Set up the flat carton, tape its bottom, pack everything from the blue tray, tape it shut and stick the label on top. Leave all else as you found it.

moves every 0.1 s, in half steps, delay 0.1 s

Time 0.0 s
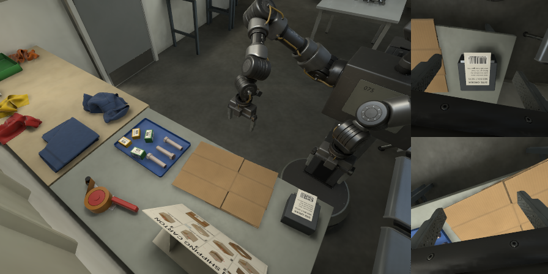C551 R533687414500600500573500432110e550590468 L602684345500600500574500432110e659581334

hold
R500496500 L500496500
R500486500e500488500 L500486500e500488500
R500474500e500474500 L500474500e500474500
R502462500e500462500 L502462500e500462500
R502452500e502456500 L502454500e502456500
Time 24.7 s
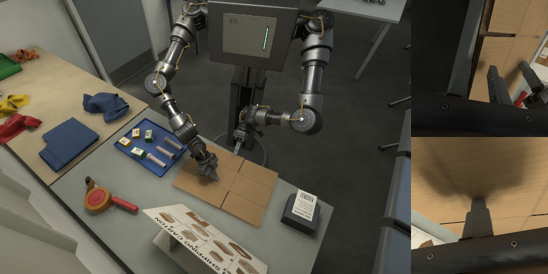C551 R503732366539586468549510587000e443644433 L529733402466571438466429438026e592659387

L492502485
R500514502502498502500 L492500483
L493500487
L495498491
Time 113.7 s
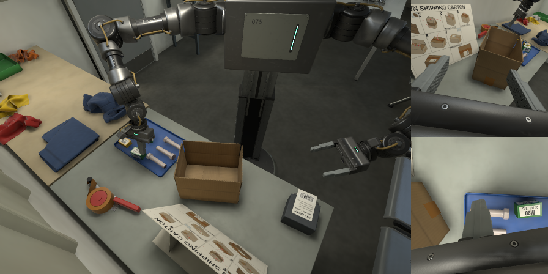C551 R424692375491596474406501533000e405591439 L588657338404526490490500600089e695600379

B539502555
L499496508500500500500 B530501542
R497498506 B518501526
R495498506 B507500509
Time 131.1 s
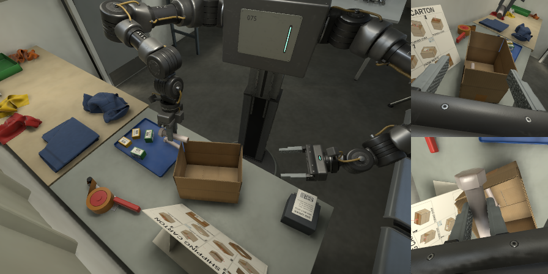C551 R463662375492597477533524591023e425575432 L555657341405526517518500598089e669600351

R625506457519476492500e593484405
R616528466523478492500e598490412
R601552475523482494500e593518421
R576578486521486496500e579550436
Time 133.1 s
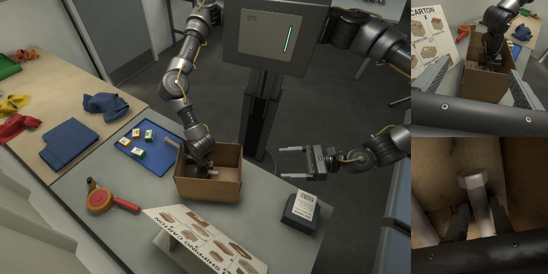C551 R488733378502598517512483598033e465623405 L555657341405526517518500598089e669600351

hold
hold
R500464500
R502426496
R510396485496500500500e467422492
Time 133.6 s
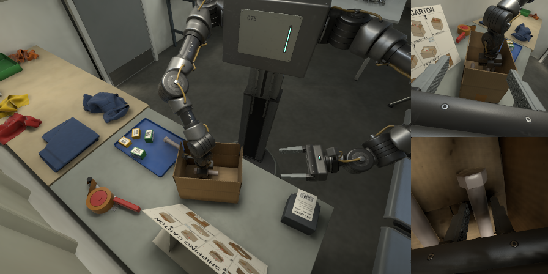C551 R488732378502598517512483598033e464622405 L555657341405526517518500598089e669600351

R520390478492500501500e475418491
R527380469488500501500e481412490
R530378467488500503500
R528374467488500501500
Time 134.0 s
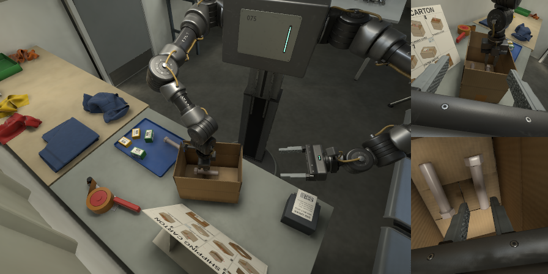C551 R492709374501599511512489599033e458605403 L554657341405526517518500598089e669600351

R526374469488502501500
R510390481490504501500
R492410499492506501500
R450444533496512502500e444456538
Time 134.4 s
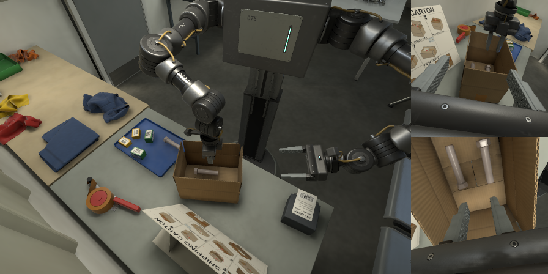C551 R497684368500600502513498599033e456589403 L555657341405526517518500598089e669600351

R415480565498518500504e417478561
R396498585500522500500
R396502591500522500505
R403502596502522500500
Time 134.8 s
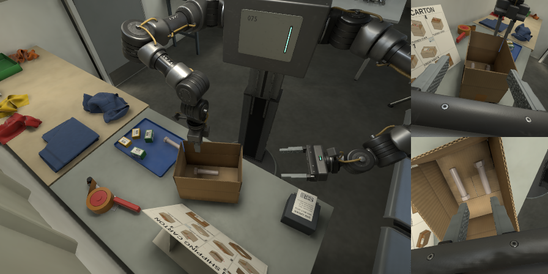C551 R482677378500600500525501597037e440583414 L555657341405526517518500598089e669600351

R411506597502524498500
R419518598500524500500e427508603
R423534600500522500504
R434560591502520500500
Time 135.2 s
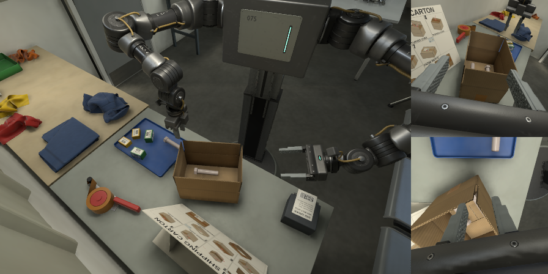C551 R462679398500600500541500591038e422584435 L555657341405526517518500598089e669600351

R443586582502518500500
R456600570500516500500
R466602557500512500503
R473604549500512500500e492560541
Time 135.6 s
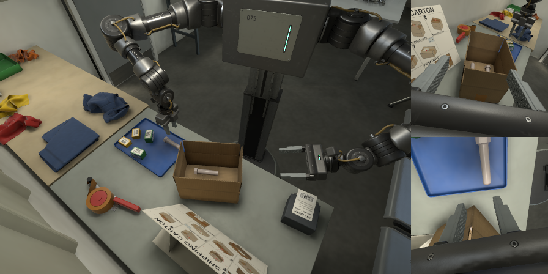C551 R450695415500600500552500585042e413595452 L554657341405526517518500598089e669600351

R475602546500510500500e496556534
R483566530
hold
R500500500
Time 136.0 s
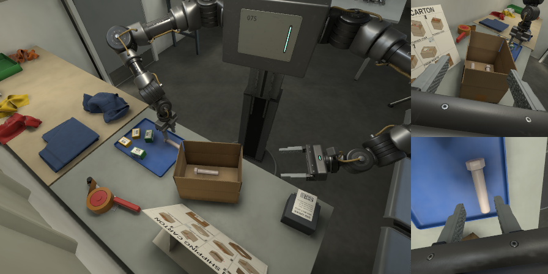C551 R445714424500600501558499582045e412606459 L555657341405526517518500598089e669600351

hold
hold
R500500500500502500500
R498506500
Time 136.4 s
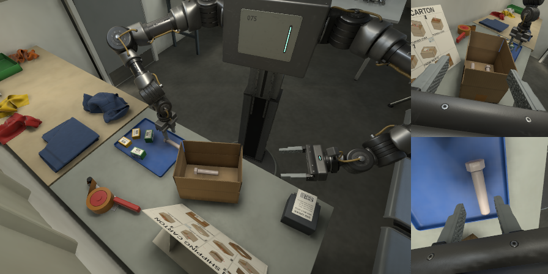C551 R445714424500600500558500582045e412606459 L555657341405526517518500598089e669600351

R500536502500502500500
R500566502500504500500
R502582502
R500580500
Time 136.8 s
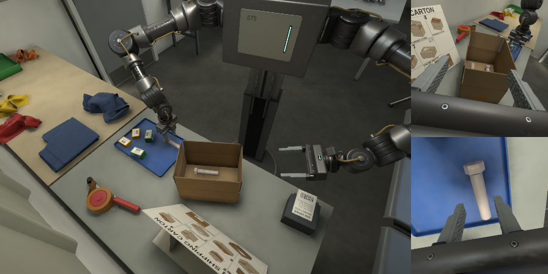C551 R445721424500600500559499581045e413611458 L555657341405526517518500598089e669600351

R500562500
R500544500e511524489
R500520500
hold
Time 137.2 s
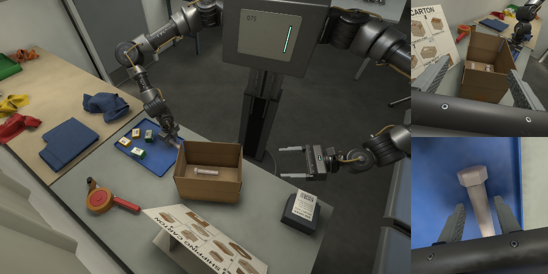C551 R445734424500600501560499580045e416620456 L554657341405526517518500598089e669600351

R500500500
R500500500500500500460
R500500500500500500460
R500500500500500500460
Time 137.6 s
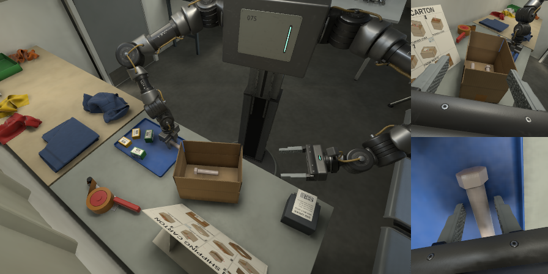C551 R445735424500600500560500580039e416620456 L555657341405526517518500598089e669600351

R500500500500500500468
hold
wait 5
R500466500
R500432500
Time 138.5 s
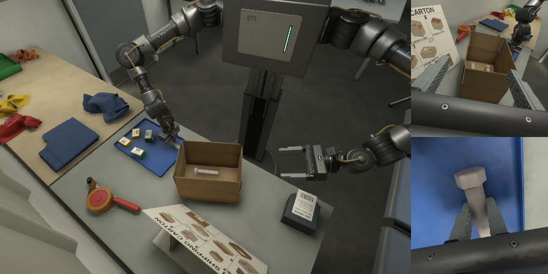C551 R445735424500600500560500580023e416620456 L555657341405526517518500598089e669600351

R503400494
R507384491500498500500e481426506
R510370481500496500500e486420497
R515368473500494500500e491420491
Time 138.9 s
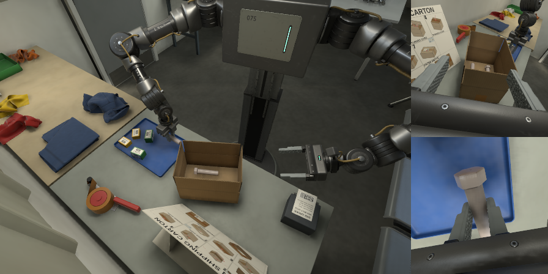C551 R445718423500600500559500580023e412609458 L554657341405526517518500598089e669600351

R517368470502492500500e498422482
R518368468502492500500e500416478
R520372464500492500500e507416475 Le500502500
R525378458500490500500e513420469
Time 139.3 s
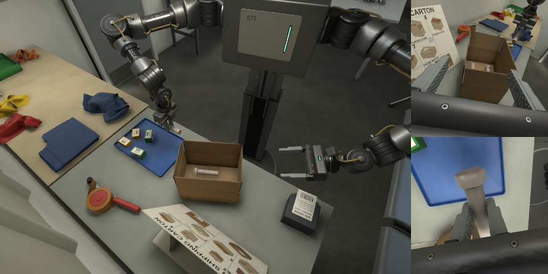C551 R448691418500600500555500583023e411592456 L554657341405526517518500598089e669600351

R536386444500488500500e525416450
R548398429500484500500e542406430
R562424412502480500500e556426407
R573454401502476500500e565458396
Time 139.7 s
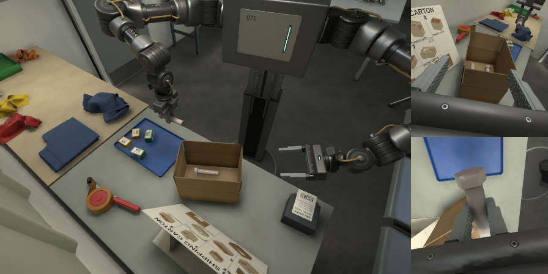C551 R455668407500600500548500588023e416575447 L554657341405526517518500598089e669600351

R586480397500476500500e576480390
R591494397498476500500
R595500406498476500500
R598504410498476500500
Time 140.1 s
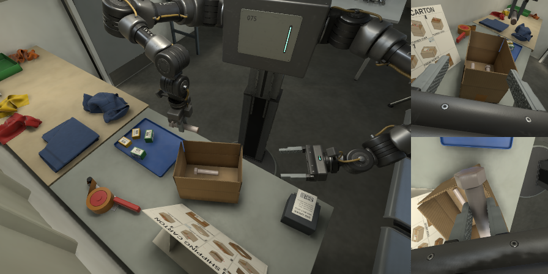C551 R472662387500600501533499594023e432569425 L555657341405526517518500598089e669600351

R593524423498478500500
R583552435498482500500e582538428
R564578449498486500500e568552443
R540594464498488500500e551564459
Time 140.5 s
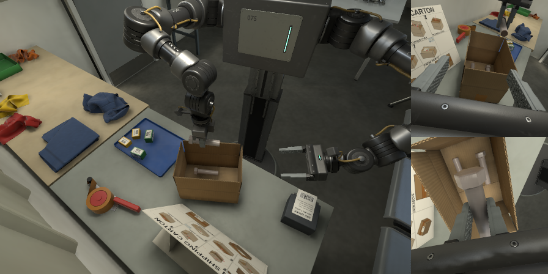C551 R492668371500600501518499598023e450574408 L555657341405526517518500598089e669600351

R512606481e522584478
R486610497
R469616505
R465614506
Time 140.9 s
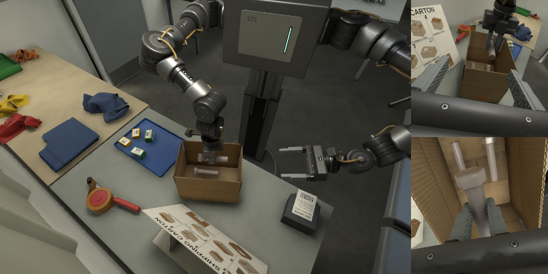C551 R497689365500600500512500599023e458590402 L555657341405526517517500598089e669601351

R467608507
R469602507
R471598507e507566511
R473594505e515562508
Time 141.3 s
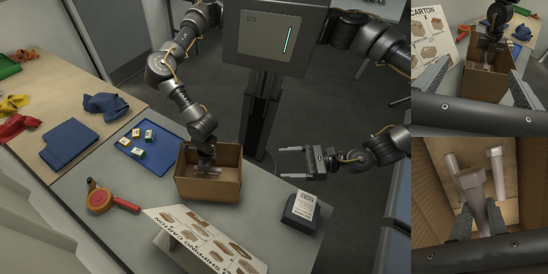C551 R491712366501600500512500599023e457606404 L555657341405526517518500598089e669601351

R481582504
R489572505
R496550502
R498536502500500502510
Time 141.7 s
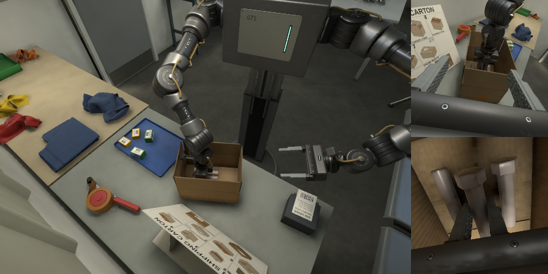C551 R487729367500600500512500599023e461619405 L554657341405526517518500598089e669600351

R498516502500500500500
R500504502
hold
hold
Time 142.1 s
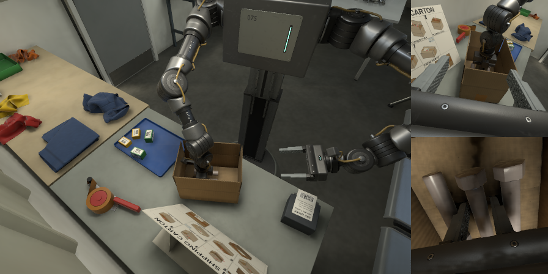C551 R487734367500600500512500599033e464622405 L555657341405526517518500598089e669600351

hold
R500464500
R504424500
R512394497
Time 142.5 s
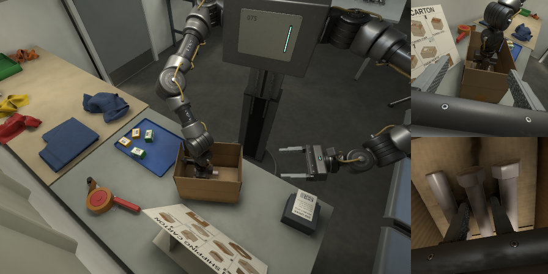C551 R487729367500600500512500599033e463621405 L555657341405526517518500598089e669600351

R522384498
R530378497
R533374495
R535370494
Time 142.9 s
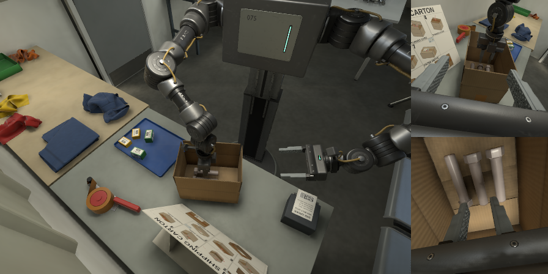C551 R492705366500600499512501599033e457605404 L555657341405526517518500598089e669600351

R528372497e501408492
R506386503496502502500
R475414509492504501505
R426452518484508502500
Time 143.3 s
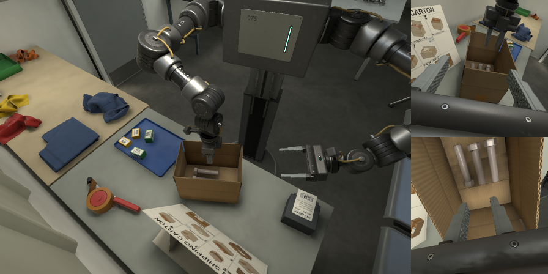C551 R495681366499600497513503599033e455587403 L555657341405526517518500598089e669600351

R385482526477510504508
R364500534477512506500
R363502540481512508504e408494593
R369506544485512508500
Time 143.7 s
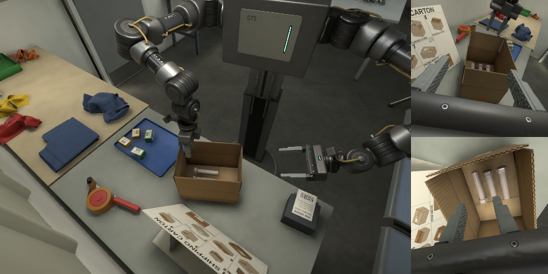C551 R472677371496598483520518596045e437583417 L554657341405526517518500598089e669600351

R376508547491512509503
R380518553497512508500
R377528555502512504504e451512581
R379540561506512501500
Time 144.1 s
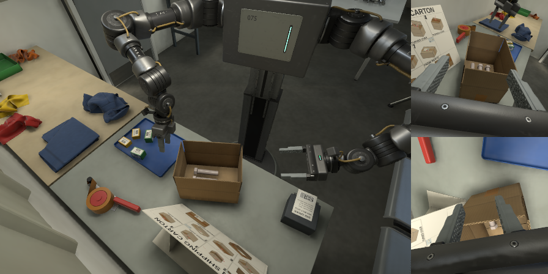C551 R446680381489597478527524593052e421584436 L555657341405526517518500598089e669600351

R387546562510512499504
R394558565513512495500
R400564566515510492503
R406570566515510490500e488530533
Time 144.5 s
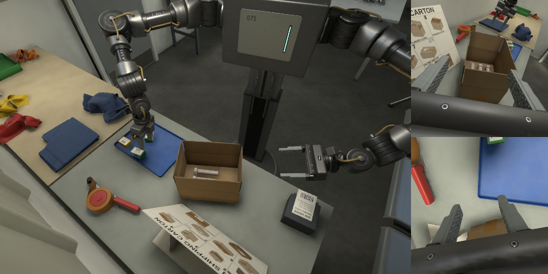C551 R422691393490599487535516592059e413589451 L554657341405526517518500598089e669600351

R415574563513508489503
R419580564513508487500
R427574559513508487500
R454548537509506491500
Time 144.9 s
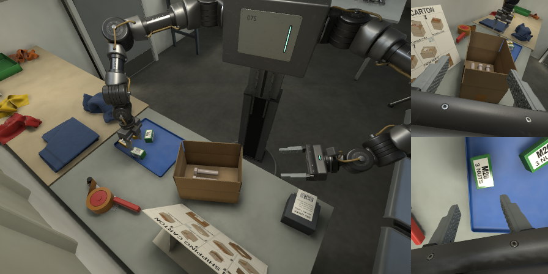C551 R404706406498600498541503591062e412597456 L555657341405526517518500598089e669600351

R485516512
hold
hold
hold
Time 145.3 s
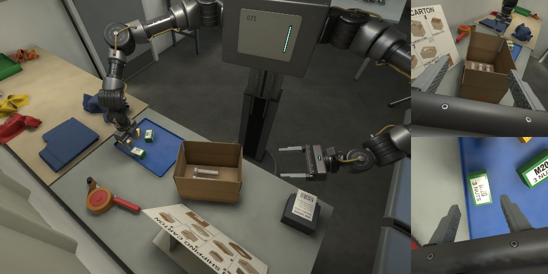C551 R400710409500600500543500590062e412601455 L555657341405526517518500598089e669600351

hold
hold
R498502500
hold
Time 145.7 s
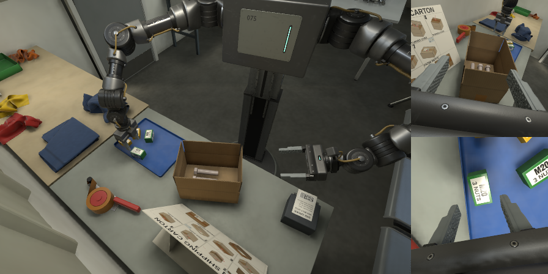C551 R400710409500600500543500590062e412601455 L554657341405526517518500598089e669600351

hold
hold
hold
R500536500
R502570500500498500500
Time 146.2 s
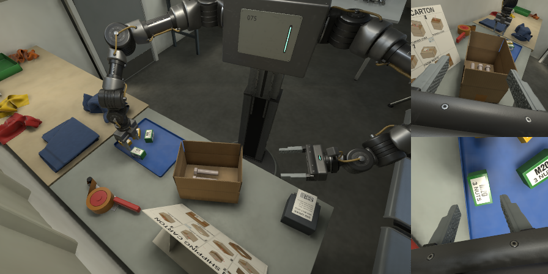C551 R400711409500600500543500590062e412601455 L555657341405526517518500598089e669600351

R504588502
R500580500
R500562500
R500542500
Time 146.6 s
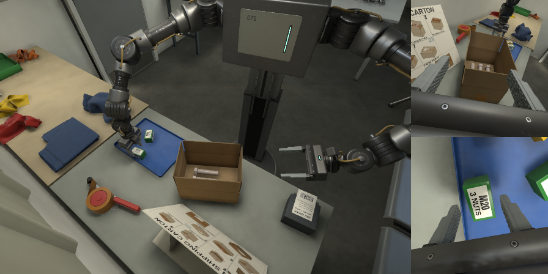C551 R400726409501600501542499591062e416613450 L555657341405526517518500598089e669600351

R500520500
hold
R500500500
R500500502500500500460
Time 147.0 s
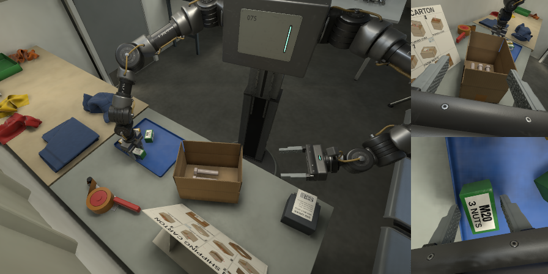C551 R400732409500600500542500591062e418617449 L555657341405526517518500598089e669600351

R500500502500500500460
R500500500500500500460
R500500500500500500460
R500500500500500500460
R500500500500500500490
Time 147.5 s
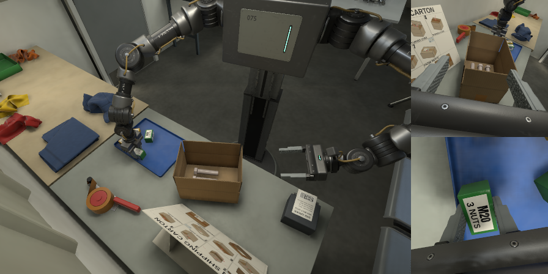C551 R400732409500600500542500591039e418617449 L555657341405526517518500598089e669600351

R500500500500500500490
R500500500500500500490
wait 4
R500468500
R502432500e476444518
R505400494498500502500e471418531
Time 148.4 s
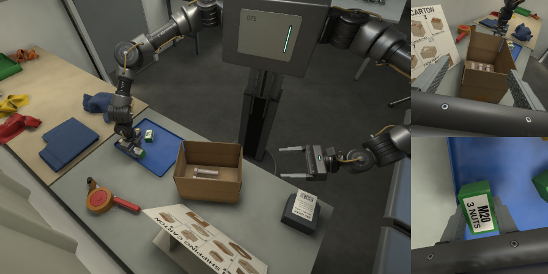C551 R400728409500600500542500591039e418616449 L554657341405526517518500598089e669600351

R513386491498498502500e473418529
R524374480496498504500e478414534
R535370472495496508500
R540372468495496508500
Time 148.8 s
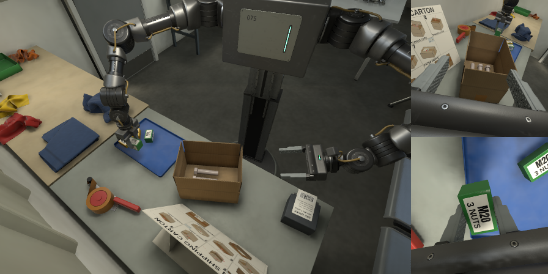C551 R404704406498600497541504591039e412599456 L554657341405526517518500598089e669600351

R542376466493496507500
R548380461491496507500
R557388458491494507500e507438491
R572400449489492509500e513440477
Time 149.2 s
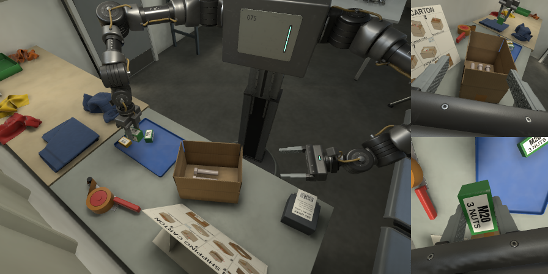C551 R413679399492599491538511592039e410585460 L554657341405526517518500598089e668600351

R585414441487490509500e518448464
R599436436487490507500
R608458435490490503500
R617478436492488501500
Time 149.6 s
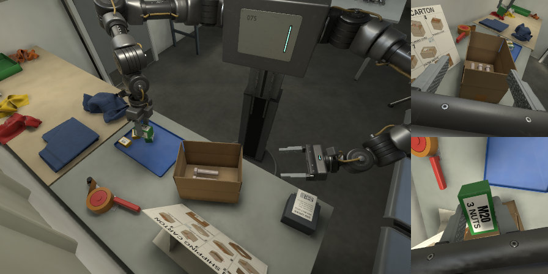C551 R432664388488598482531521593039e414575453 L555657341405526517518500598089e669600351

R621492439494488497500e546490412
R627498441498488496500e554492407
R628498447503488492500e562496406
R630500454509488491500e573498405
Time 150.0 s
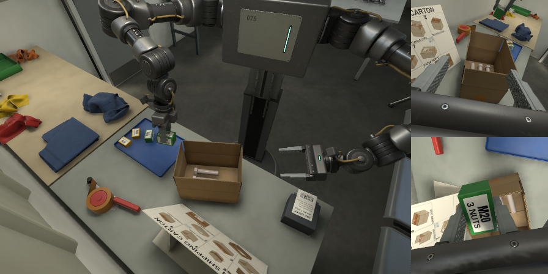C551 R457662376491597479523523594039e424572435 L554657341405526517518500598089e669600351

R629504460515488492500e582498406
R622522467519490492500e588512409
R614540472519490494500e587528417
R599562476519492494500e584546427
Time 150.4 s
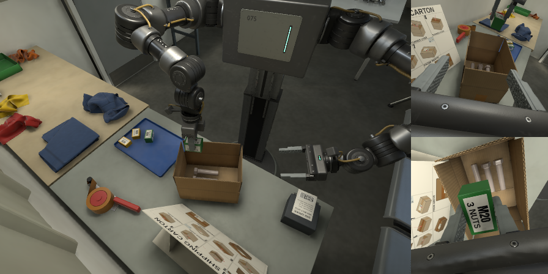C551 R483665368498599489517511598039e441573415 L555657341405526517518500598089e669600351

R587580481519492496500e583558435
R566596483512494497500
R551606479
R534612480
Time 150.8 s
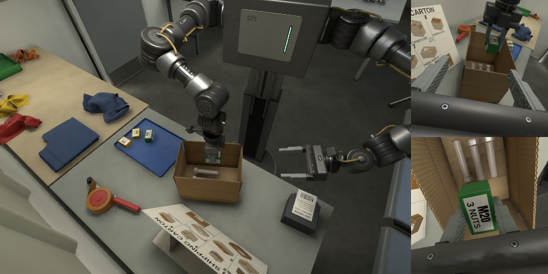C551 R500683364500600501512499599039e458585402 L555657341405526517518500598089e669600351

R528612479
R526608479
R527602477e557574490
R524594478e559568492
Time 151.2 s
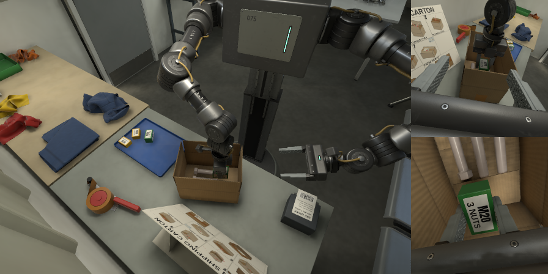C551 R507706360500600501512499599039e470603398 L554657341405526517517500598089e669600351

R522592480e563568497
R513584487e554564502
R505570494
R498552500
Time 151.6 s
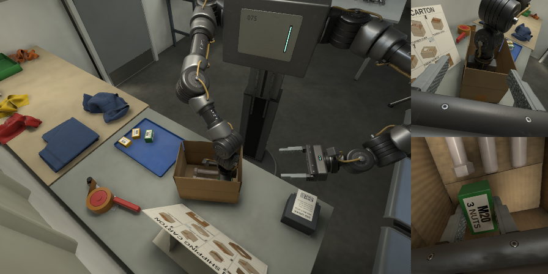C551 R511726356500600501512499599039e485619398 L555657341405526517518500598089e669600351

R496534500498500500510
R496516500
hold
hold
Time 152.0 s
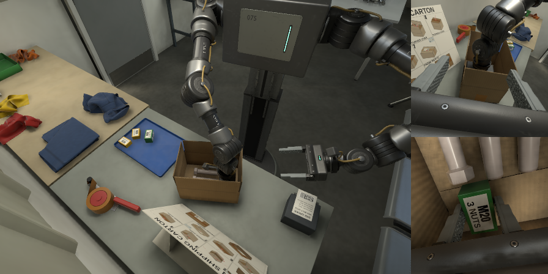C551 R511731356500600500512500599049e487623399 L555657341405526517518500598089e669600351

hold
hold
R498464502
R494424503
R483394512
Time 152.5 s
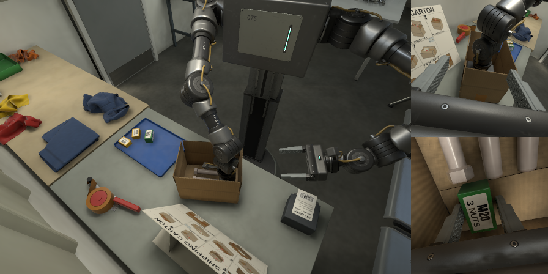C551 R511728357500600500512500599049e485621398 L555657341405526517518500598089e669600351

R473382523e426408498
R465374526502500500500e427400504
R463370528e430402513
R465368528e436404519
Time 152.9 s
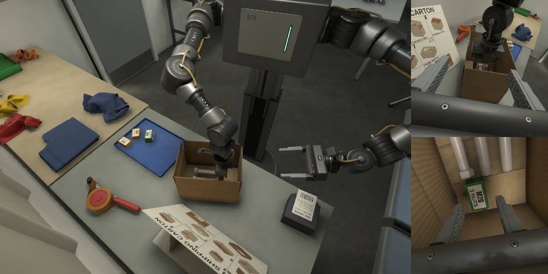C551 R505702360500600499512501599049e467598398 L555657341405526517518500598089e669600351

R463372528500498500500e441402526
R440406536494484503500e427422540
R411440547487466507503
R387474556485450508500
